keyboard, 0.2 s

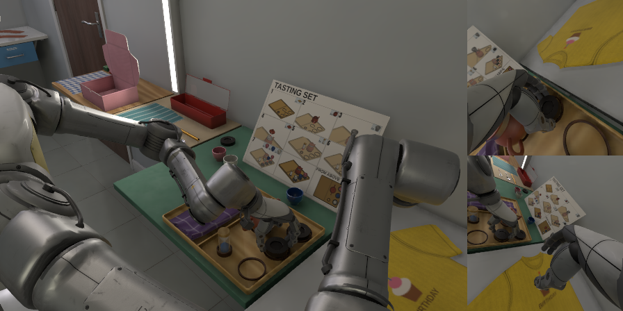R 243 489 530, 0 100 2, 8 -2 100, 60, tips 12 13 134, 26 88 136, 7 89 135, -11 43 71. L 92 665 664, 2 100 1, -94 2 -34, 52, tips 13 -16 134, 26 -84 135, 7 -85 135, -12 -47 60. Base. Camera 698, -1 52 85, 100 2 0

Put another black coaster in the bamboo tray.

L> f6 x15
